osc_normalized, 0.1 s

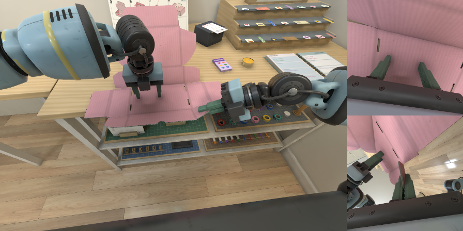R 481 -129 833, 22 81 -55, -33 -47 -82, 2. L 588 42 818, 17 0 -99, 0 -100 0, 65. Base. Camera 228 -8 1161, 59 -7 -80, -11 -99 0

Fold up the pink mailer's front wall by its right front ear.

[0.011, 0.004, 0.007, 0.027, 0.110, -0.020, 0.98, 0.000, 0.000, 0.000, 0.000, 0.000, 0.000, -0.17, 0.000, 0.000, 0.000]
